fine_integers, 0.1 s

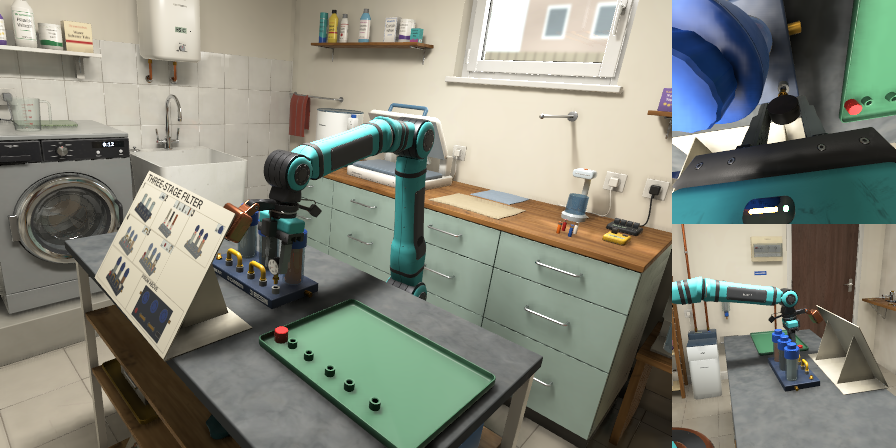R 534 471 959, 8 7 -99, -63 77 0, 38. Base. Camera 528 1410 1378, -13 -94 -31, -99 11 7
53438,47059,95916,-10209,28662,528,3838,0,0,0

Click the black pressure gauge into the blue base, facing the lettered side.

53431,47137,95569,-10209,28661,529,0,8,-3,-2
